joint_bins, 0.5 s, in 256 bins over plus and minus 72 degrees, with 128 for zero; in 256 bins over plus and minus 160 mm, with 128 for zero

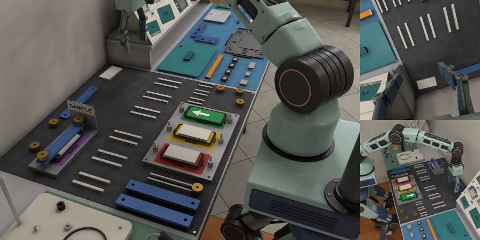R joints 32 57 4 51 -3 73 -26, 604 -335 935, 1 1 -100, 6 100 1, 95. Torso joints 341. Base. Camera 39 636 1477, 30 -73 -62, -92 -38 0

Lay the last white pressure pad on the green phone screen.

128 128 128 128 128 128 128 175 128 130 118 128
